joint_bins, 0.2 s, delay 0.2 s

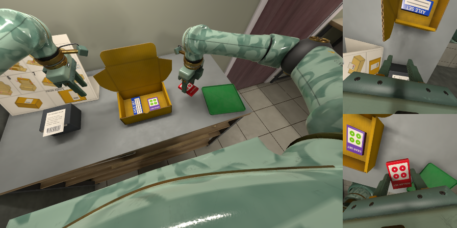R joints 80 44 -81 104 110 -108 59, 477 -206 115, 0 0 -100, 57 -82 0, 55. L joints 84 39 -73 89 120 -120 -3, 539 223 176, 0 -1 -100, -100 2 0, 40. Torso joints 310. Base. Camera 139 -19 547, 45 -14 -88, -30 -96 0

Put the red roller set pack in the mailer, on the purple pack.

134 102 121 112 129 131 168 122 128 128 128 128 128 128 128 93 128 128 128 128
